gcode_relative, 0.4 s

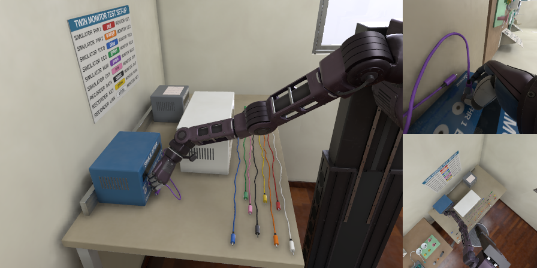R 5 -728 46, -9 -74 -67, 98 6 -19, 3, tips 16 28 90, 15 48 92, 6 38 53, -8 36 46, -18 35 42. Base. Camera 719 -430 666, -86 -14 -49, -14 99 -4

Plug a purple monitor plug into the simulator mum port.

G91 G1 X-0.1 Y-0.4 Z5.9 A0.0 B0.0 C0.0 S10.8
M100 (thumb) 1.1 -14.3 5.0
M100 (index) -2.0 15.0 6.0
